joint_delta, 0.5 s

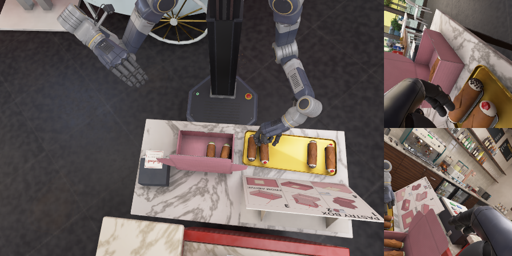R joints 59 51 -9 112 100 -115 -21, 360 -270 431, 24 35 -91, 52 74 42, 96, tips 15 -12 123, 21 106 124, 4 106 125, -13 107 122, -28 104 102. L joints 68 12 -53 93 54 -84 -114, 459 211 80, 51 -2 -86, 4 100 0, 43, tips 15 -18 125, 24 -76 126, 6 -76 126, -10 -40 66, -21 -39 60. Torso joints 708. Base. Camera 796 39 1195, -32 -12 -94, -10 99 -10

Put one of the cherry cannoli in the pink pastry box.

Rt500500500i500500500r500500500 L499501501490497503495500t500500500m500500500r500500500l500500500 B500500500
